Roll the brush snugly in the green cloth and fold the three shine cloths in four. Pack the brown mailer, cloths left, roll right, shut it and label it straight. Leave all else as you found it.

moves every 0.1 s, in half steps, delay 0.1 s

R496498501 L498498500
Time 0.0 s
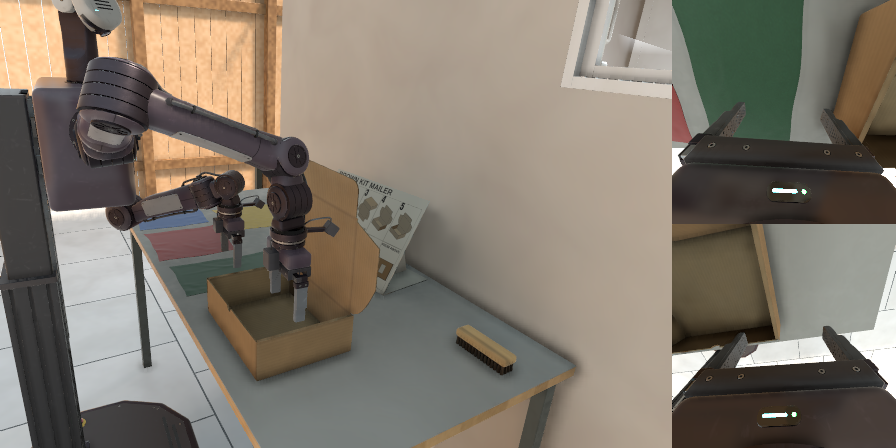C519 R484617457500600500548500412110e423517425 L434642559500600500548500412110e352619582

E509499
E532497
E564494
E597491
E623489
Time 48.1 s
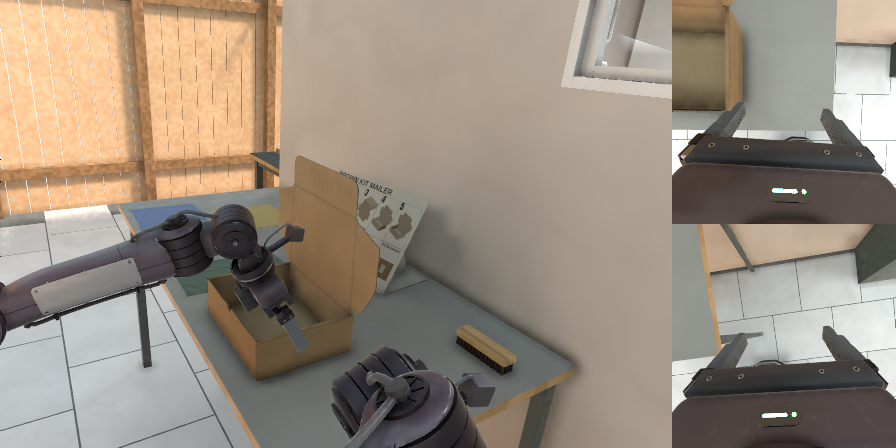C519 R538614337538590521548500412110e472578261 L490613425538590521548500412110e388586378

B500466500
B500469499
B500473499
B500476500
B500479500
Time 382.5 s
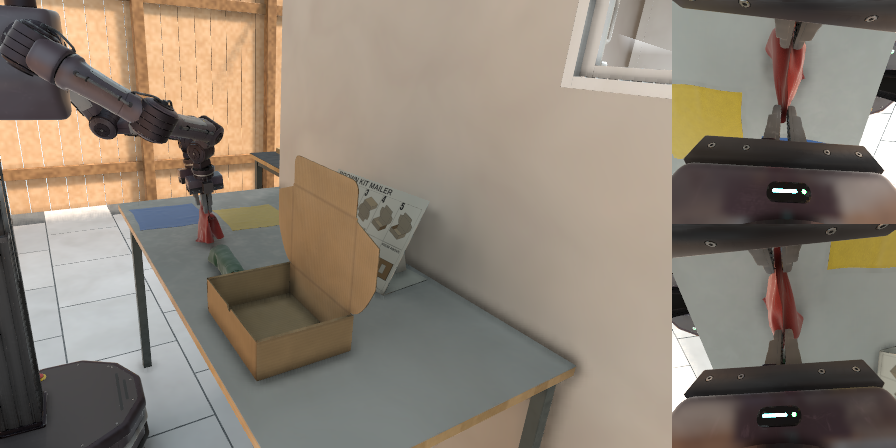C519 R401632628503599516586489550003e391544545 L389632648514599493414509450008e305568665

hold
R500492500 L497492501
R500486500 L499484502501500498500
R502480501 L502478501
R503478499 L502478501
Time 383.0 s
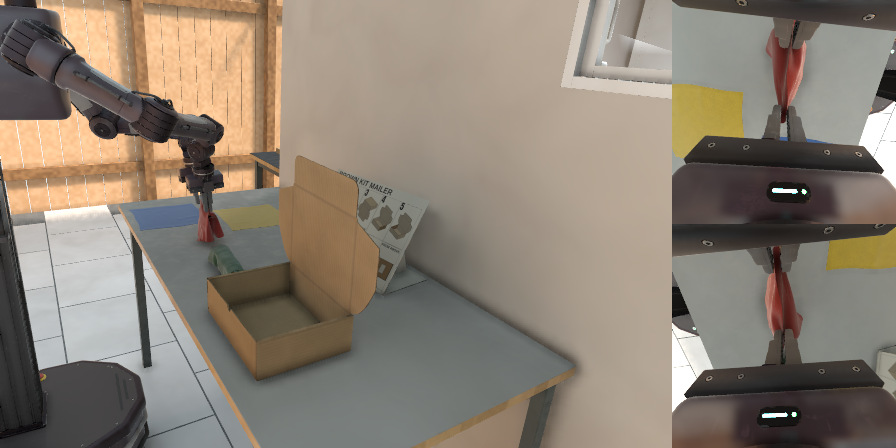C519 R401630628503599516586489550003e391544545 L389630648515599494414510450008e305568665

R504478500 L503476499e517482514
R504478502 L502476501e521472532
R502480501 L501478503e518468537
R500484500499500502500 L499482502500498500500e516472529
R500490500 Le511482517
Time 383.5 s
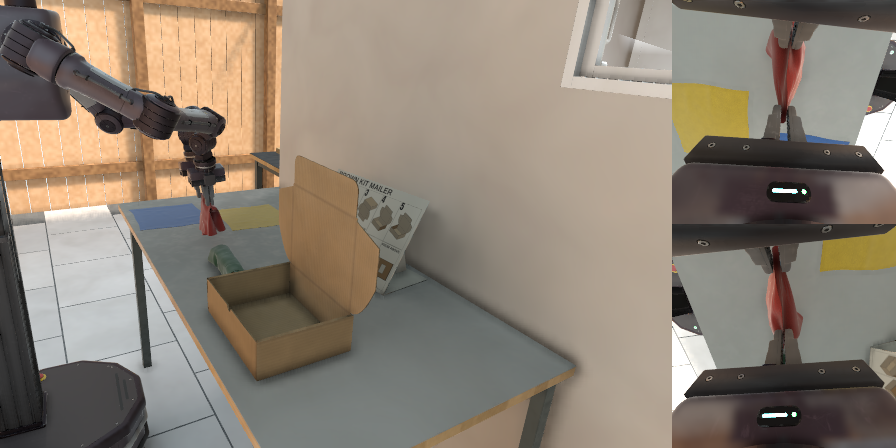C519 R402625629502599516586490550003e392541545 L391624648515599494414510450008e309562672

hold
L498496499
hold
hold
hold
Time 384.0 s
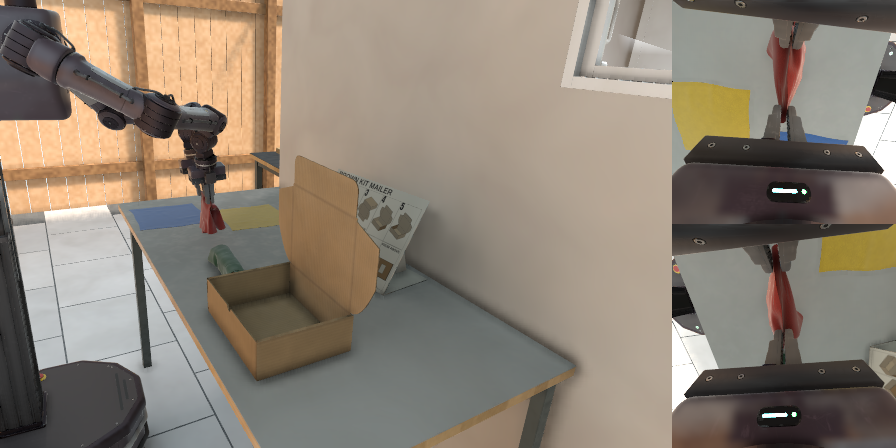C519 R402624629502599516586490550003e393541546 L391624648515599494414510449008e309561673

hold
hold
hold
hold
hold
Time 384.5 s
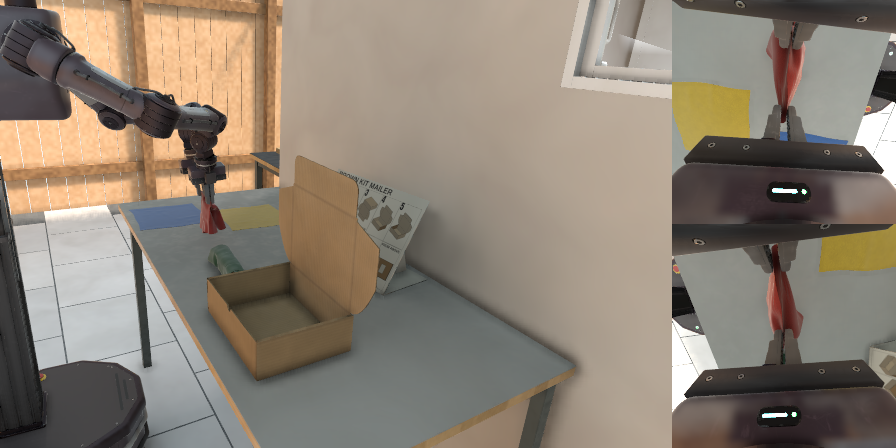C519 R402624629502599516586490550003e393541546 L391624648515599494414510449008e309561673

hold
hold
hold
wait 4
R498496499499498497500 L496500500497500496500
R498492499496496495500 L496500500494498494500e488498514
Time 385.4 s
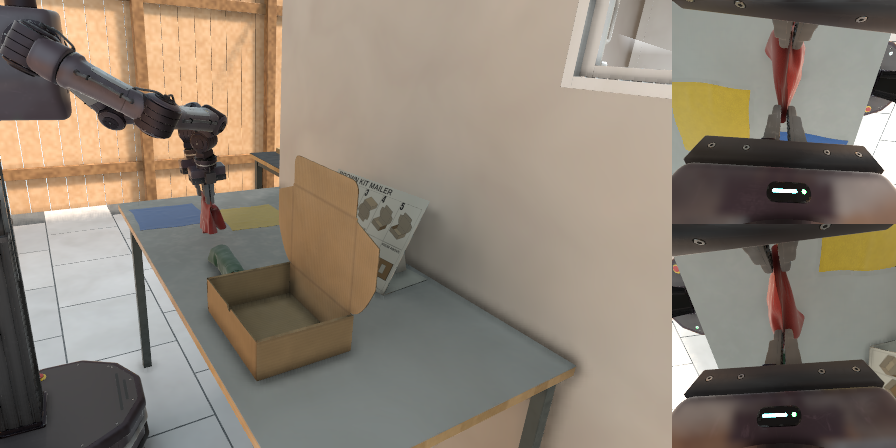C519 R403624629502599516586490551003e393541546 L391624648516598493415511449008e308562673

R497490501493496496500 L496500500492498493500
R499490502493496496500 L497500501489496494500e484496516
R498492504494496494500 L496502498488496493500
R499490502492494493500 L496502500489496492500
R497490501492494493500e503482529 L495502497487496491500
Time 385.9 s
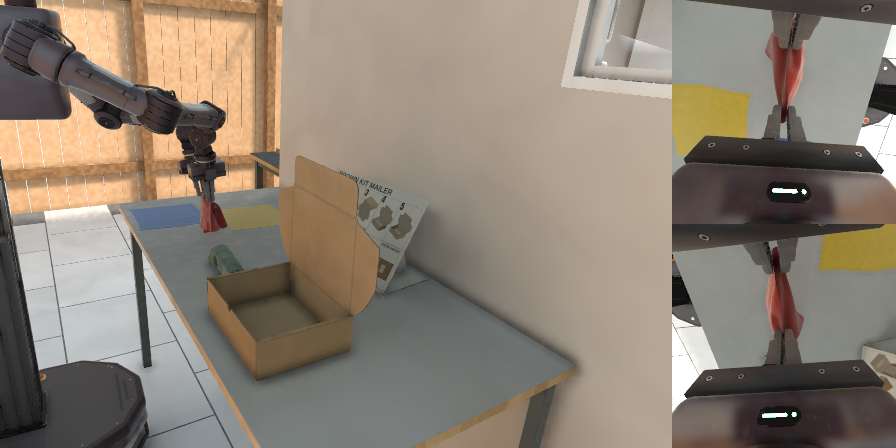C519 R403622630506599509583490555003e393539551 L390625648523596484417511445008e302562677

R498488504492494493500e504476530 L496502498485496490500
R499488502491494495500e502478530 L496502498485496490500
R499488502491494495500e501480532 L496502498487496491500
R498490504492494493500e499480531 L499500497487496491500
R498490504492494493500e498480533 L499502497485494490500
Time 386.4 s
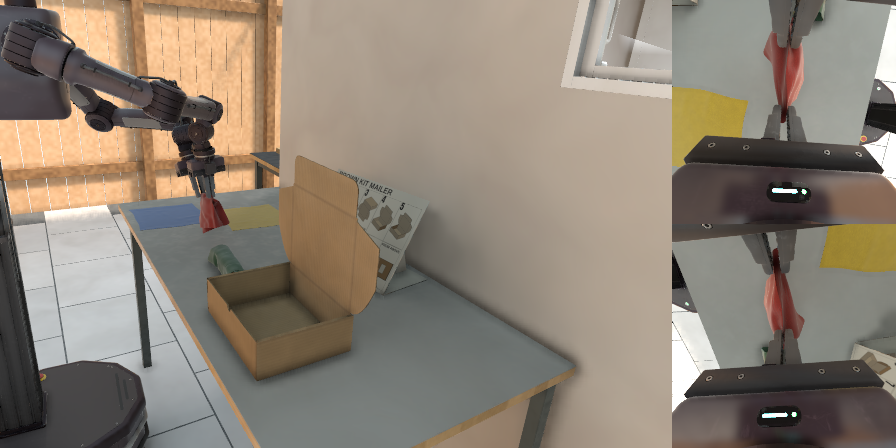C519 R403619631511599502579490561003e394533558 L390626648532591473420510441008e293565679

R499490502492496493500e497480530 L497502496486494488500
R499490502492496493500e495482529 L497502496488496489500
R498490504492494493500e494480531 L499500497490496490500
R498490504494494494500e495480529 L497502496490496490500
R498490504494494494500e495482527 L497502496490496490500
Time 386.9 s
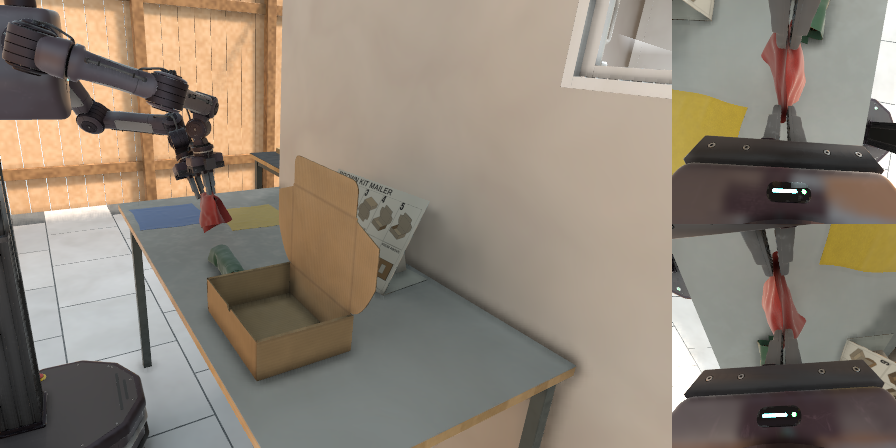C519 R403617633517598496575490565003e393528565 L390627648542583464424511436008e285567679

R499492502494496494500e493486526 L499500497490496493500
R497492501496496495500e494486524 L499500497490496493500
R498494499496496495500e495486518 L499500497492496493500
hold
hold
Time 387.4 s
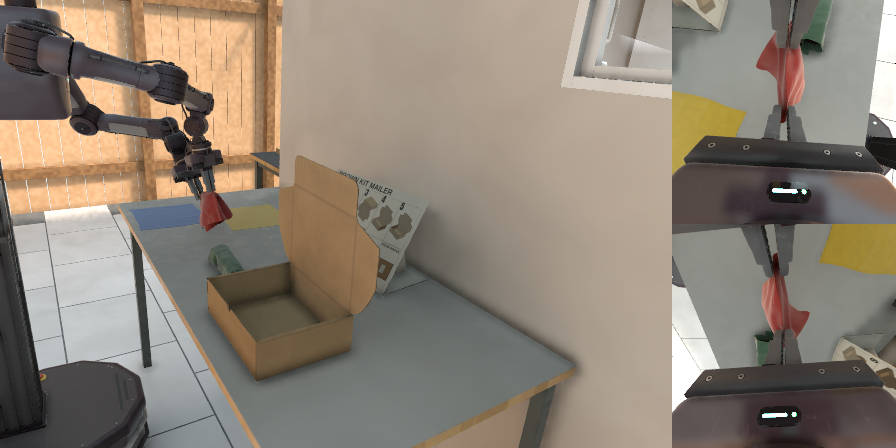C519 R403615634522597493572489568003e392524570 L390627648548578460427510432008e281569678

R500498496
hold
hold
hold
hold
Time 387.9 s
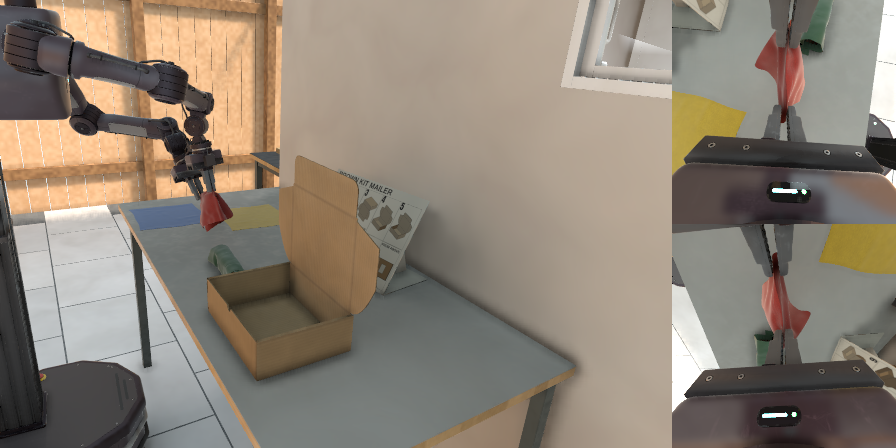C519 R403615634521597492572489568003e392524569 L390627648548578460427510432008e281569678

hold
R498500495
hold
hold
hold
hold
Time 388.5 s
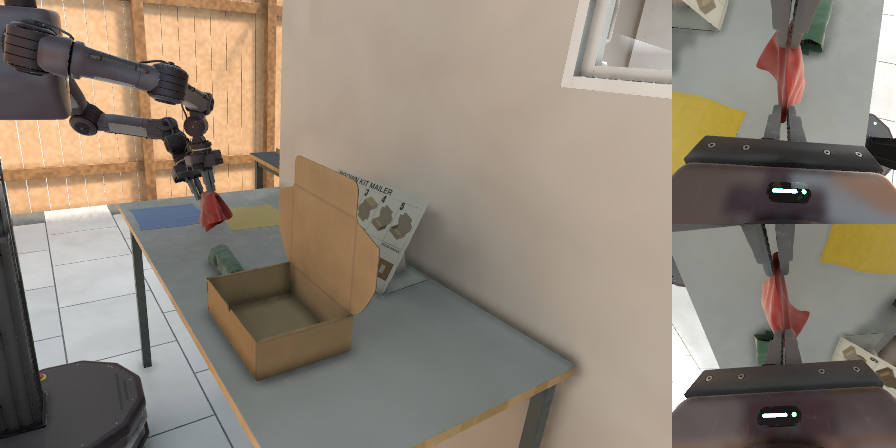C519 R403615633521597492572489568003e392524569 L390627648548578460427510432008e281569678

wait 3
R499498497504502500500 L499498497505502498500
R500500496508504498500e508494486 L498498499510502499500
R499504493509504496500 L498496499512502499500
R499504493510502499500e510492482 L498496499513502500500
R499506493512502499500 L498496499516502500500
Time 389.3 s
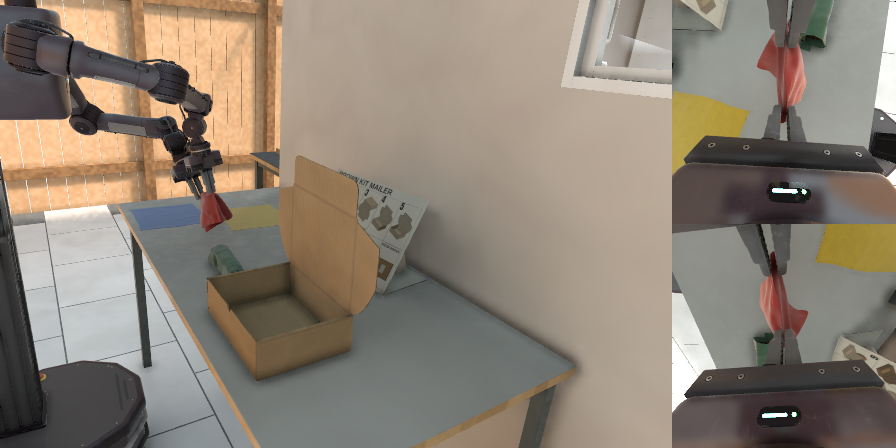C519 R403616633523597498574484566003e394523565 L390627648548581465426516435008e281568679

R498504495513504498500 L498498499516502500500
R498506495514504496500 L501498498516502500500
R499508493514504496500 L498498499516502500500
R498510492514504496500 L498498499519502499500
R497508494514504496500 L498498499519502499500
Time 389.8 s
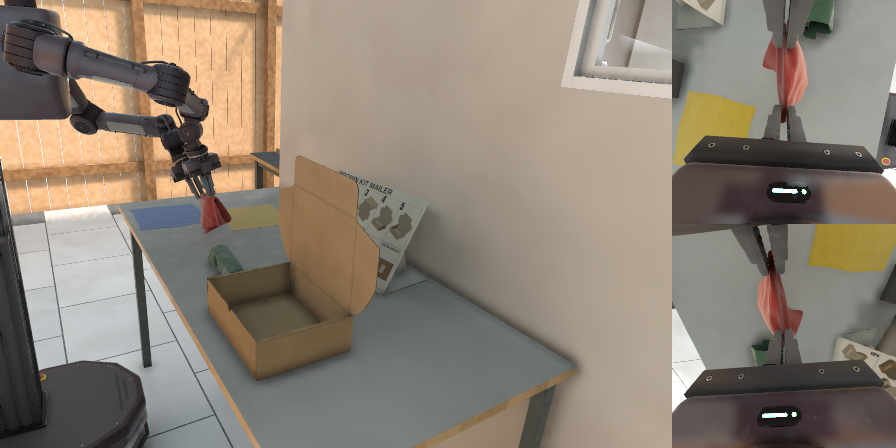C519 R403619632526596509575474560003e397525557 L390626648548585478425527440008e281568679

R497508494515506497500e503520465 L498500499519502499500
R497510494516506495500e502522462 L498500499521504500500
R495512493515502492500e502514467 L499500497520502497500
R496514491515502492500e503508470 L499500497519500494500
R495514493516502491500 L496502498520498493500
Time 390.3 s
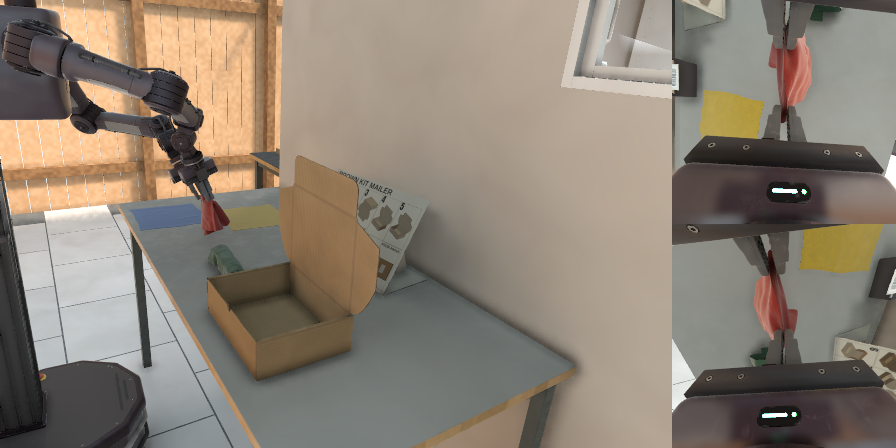C519 R402622630531592522576462553003e398528547 L390627648549587493425539447008e281568680

R494514494515500490500 L496504498520498493500
R494516494515500490500 L497504496520498493500
R495518493516500491500 L498506495520498493500
R493520492516502491500 L496508495520498493500
R490518493515502490500 L493508496518498492500
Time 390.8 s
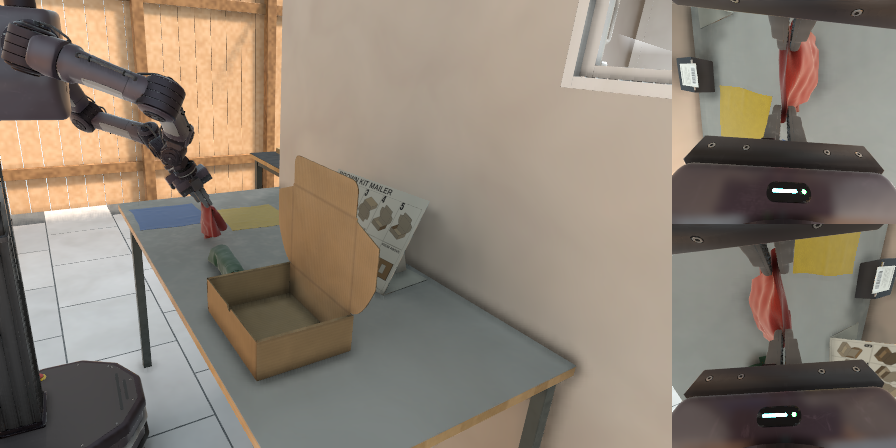C519 R401627629540585535572448545003e397531539 L390629647555583510428553454008e281566682

R488518493515500490500 L491510495518498492500
R488518493515500490500 L491510495516498491500
R487516491510500490500 L489510494512500491500
R485516490507500490500 L486512492507500490500
R483518489506500489500 L482516490505500491500
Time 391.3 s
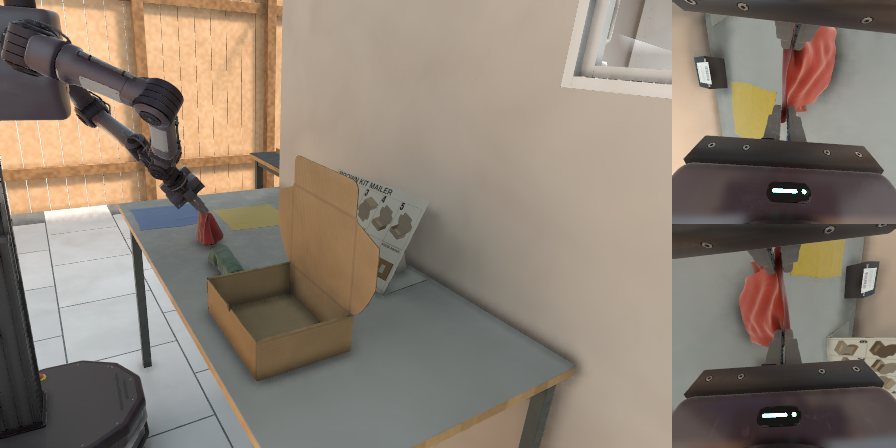C519 R398632626548577543567437539003e397533538 L387632646561576521434564461008e284562686

R481518490506500489500 L481518490505500491500
R481516490507500492500 L481518490505500491500
R481516490504500493500 L481516490507500492500
R481514490504500493500e492516511 L480516487506500494500
R482512490504500493500e492518507 L482516488504498493500
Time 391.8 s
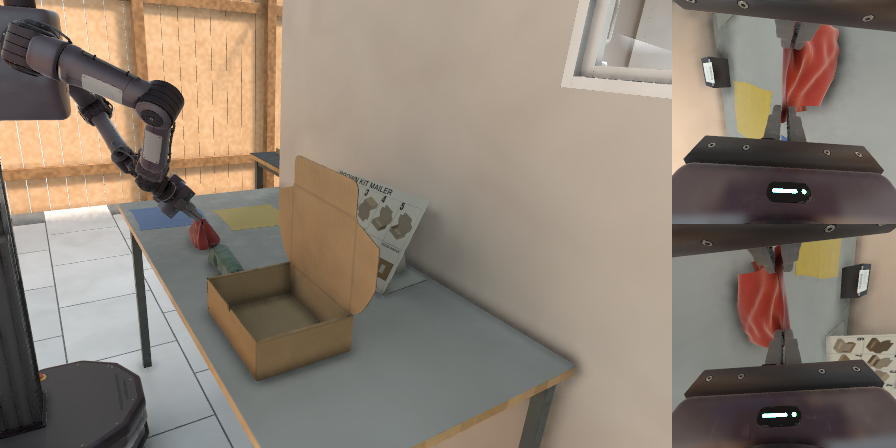C519 R394637624553571546562431536003e396534542 L382637643566571524438570464008e286562686

R489508492
L495502497
hold
hold
hold
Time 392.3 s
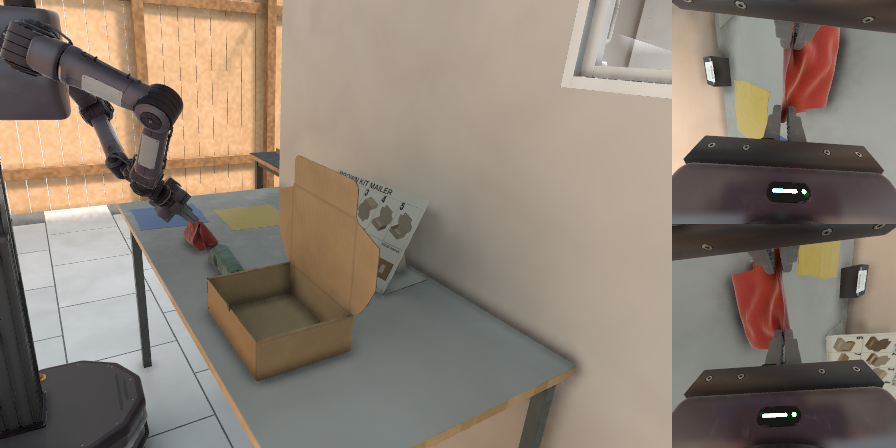C519 R392638623555569547560429535003e395537543 L381639642568569525440572465008e287562685

hold
R498498499
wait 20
R495502497501500498500 L493502496
R489506494e494512499 L488506493501502498500
R484508491501500498500e492518498 L484508491
R483510489502500496500e493516501 L485508490502500496500
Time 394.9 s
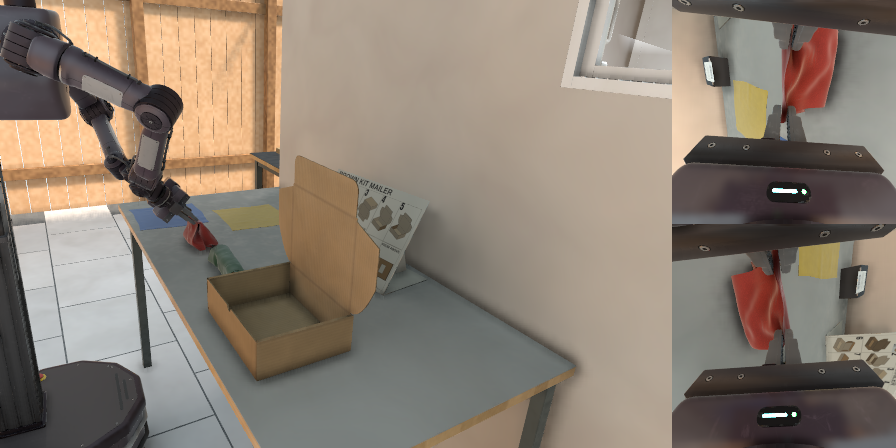C519 R391639623555569547560428535003e394538543 L379640642569568525440572465008e287562685

R482512490e493516505 L482510490
R482512490504500497500e492516507 L482510490502500496500
R481512490502500496500e489518508 L481512490502500496500
R481514490502500496500e489520508 L481512490504500497500
R480514487502500496500e488522505 L479514489
